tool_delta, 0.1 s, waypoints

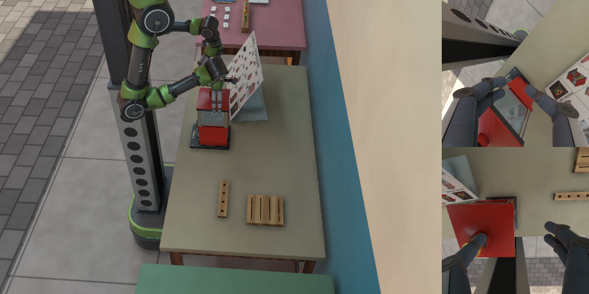R -16 1227 1397, 0 100 1, -1 1 -100, 96, tips 0 -57 146, 12 56 147, -12 56 147. L -67 1270 1648, -31 92 -23, 77 39 51, 32, tips 0 25 145, 12 -24 146, -12 -24 147. Base. Camera 1538, 0 74 68, 100 0 0

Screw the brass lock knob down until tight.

R501455499500499489499t500500500i500499500m500500500 L500500500499500501499t500500500i500500501m500500500 B501499500
